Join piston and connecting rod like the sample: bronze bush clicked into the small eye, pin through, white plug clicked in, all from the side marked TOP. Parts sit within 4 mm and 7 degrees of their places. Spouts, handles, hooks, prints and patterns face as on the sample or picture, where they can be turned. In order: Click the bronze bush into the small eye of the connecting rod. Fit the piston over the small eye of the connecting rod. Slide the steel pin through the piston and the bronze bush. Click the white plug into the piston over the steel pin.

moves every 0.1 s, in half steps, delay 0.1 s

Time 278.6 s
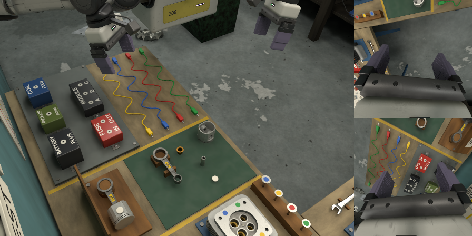C549 R468636419529595487461499408094e382616453 L570630438481595475477521595094e631613506

hold
B503500495
B511500481
B521500463
B531501447
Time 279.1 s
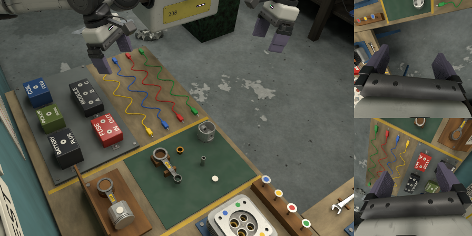C549 R465636418528595486457499410094e381616454 L567630434480595476481520596094e631613502

B537502437
B539504433
B537506436
B531506445
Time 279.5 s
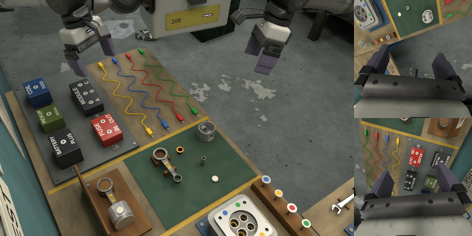C549 R452636414525595481442499419094e376616465 L556630411476595480499521598094e631613469

B523505460
B513504477
hold
hold
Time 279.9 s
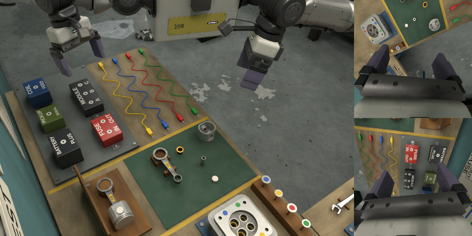C549 R446636413523595478434499425094e375616473 L548630400474595482509521597094e628613446

hold
hold
hold
hold
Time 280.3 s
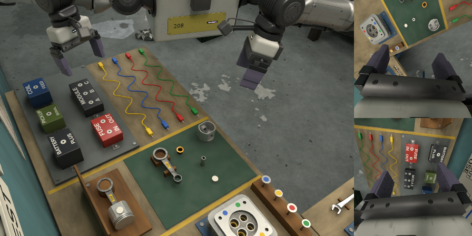C549 R446636414523595479434499425094e375616474 L548630401474595482508521597094e628613446

hold
hold
hold
hold
R510516497498498496460 L488520499502494504460
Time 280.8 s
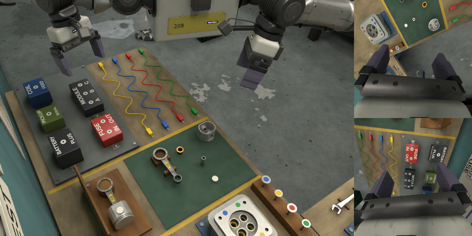C549 R446636414523595479434499425094e375616473 L549630401474595482508521597094e628613446

R521534492494494492460 L477542498505486506460
R534556487492492488460 L462570497506480508460
R545570482490490485460 L452586497507478510460
R550580479490490485460 L445600497508478512460
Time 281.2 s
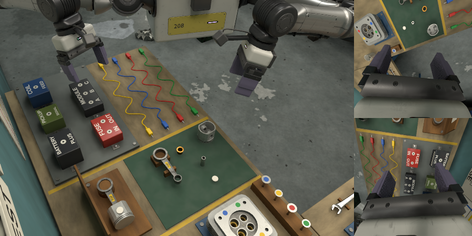C549 R450642412528593476436500423083e375619473 L544638400472595483499518598082e627617444

R552582478490490485460 L446600496506478513464
R553584480490490485464 L446600496505478513500
R553584480490490485500 L446598496505478513500
R553584480490490485500 L446598496504478512500
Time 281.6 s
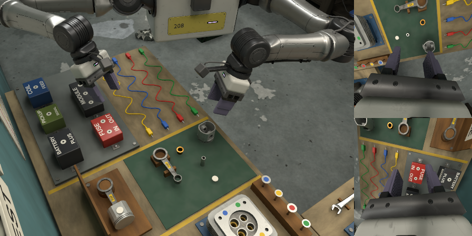C549 R461660408540587473442501418047e375627467 L533659399467593482482512598046e622630440

R553584480489490483500 L445600494504478512500
R550582479489490483500 L445598494504478512500
R546576481490490485500 L446600496505478513500
R536560486492492488500 L448598495503476514500
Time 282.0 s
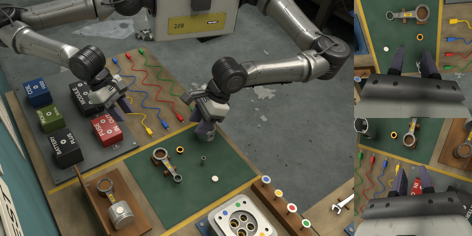C549 R472677404552580470449501414029e378642461 L521680398462590480466507594037e615643437

R525540492493494490500 L450592494500476513500
R511520495 L460574496499480512500
R504506498 L471552496500484509500
L487526496
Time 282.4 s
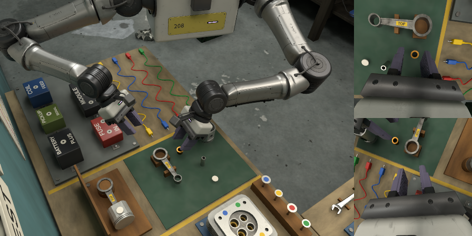C549 R477686402559574469453500412029e380651459 L511699397458587474451502587037e607658437

L496508497
L502500499501500502500
Le502496499
L500500500500500500500
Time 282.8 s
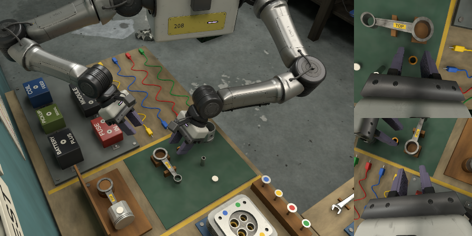C549 R478686402559574469453500412029e380651458 L509702397457586473447500585037e606661438

L500498500
L500500500
L499510503
L497520508
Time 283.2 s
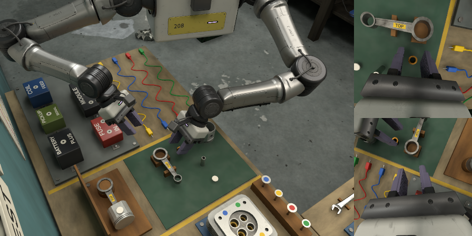C549 R478686402559575469453500412029e380651458 L509702397456586473447500585037e606660437

L497526508
L497524504
L500516500
hold
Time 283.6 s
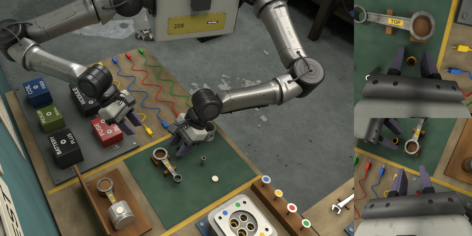C549 R478686402559575469453500412029e380651458 L509707398457586473447500585037e606663438

hold
hold
L500498500500500500462
hold
hold
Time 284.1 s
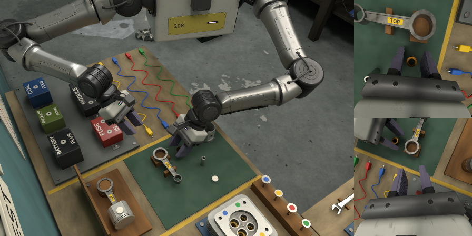C549 R478686402559575469453500412029e380651458 L509707398456586473447500585037e606663438

hold
hold
hold
R502502499 L499498498
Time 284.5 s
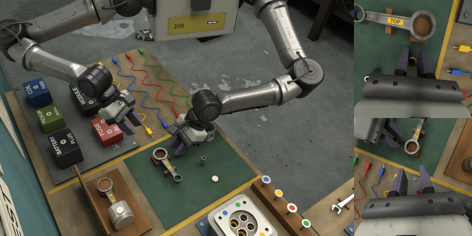C549 R478686402559575469453500412029e380651458 L509707398456586473447500585021e606663438

R513504494 L499482489500504500500
R528510484 L500462478500508500500
R549518473 L499448449500516500500
R565524465 L498448425500524500500
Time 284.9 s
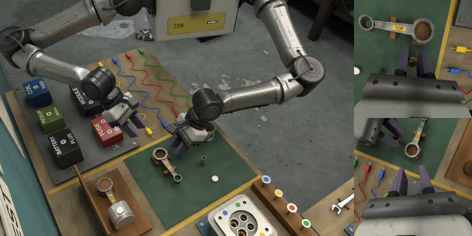C549 R481688400559575469453500412029e383656456 L509702395455586475451500587021e605661437

R571524464 L497456428498522501500
R568524466 L498470447498516501500
R552520474 L499486476
R536514482
